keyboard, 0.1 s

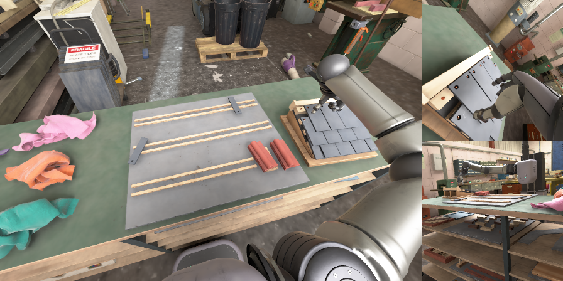R 411 398 443, 0 100 5, 99 0 15, 45, tips 13 0 105, 12 78 105, 5 36 62, -8 34 55. Base. Head -14 53. Camera 1357, 0 80 61, 100 0 0

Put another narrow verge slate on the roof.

> a2 q1 x2 thumb 0 4 0 index 1 -3 0
